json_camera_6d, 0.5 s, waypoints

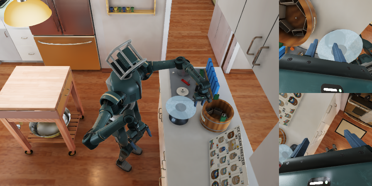R 18 288 1284, 37 77 52, -74 58 -34, 110. L 454 88 1650, 0 68 73, -98 16 -15, 46. Base. Camera 1507, 0 -68 -73
{"right": {"position": [0.018, 0.288, 1.284], "rotation": [0.560, 0.259, -0.787, -0.741, 0.581, -0.336], "gripper": 0.110}, "left": {"position": [0.454, 0.088, 1.650], "rotation": [0.217, 0.716, -0.663, -0.976, 0.158, -0.148], "gripper": 0.046}, "base": [0.000, 0.000, 0.000]}

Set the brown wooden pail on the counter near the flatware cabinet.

{"right": {"position": [0.019, 0.289, 1.284], "rotation": [0.560, 0.260, -0.787, -0.742, 0.580, -0.337], "gripper": 0.110}, "left": {"position": [0.525, 0.118, 1.720], "rotation": [-0.032, 0.731, -0.681, -0.999, -0.020, 0.025], "gripper": 0.046}, "base": [0.000, 0.000, 0.000]}
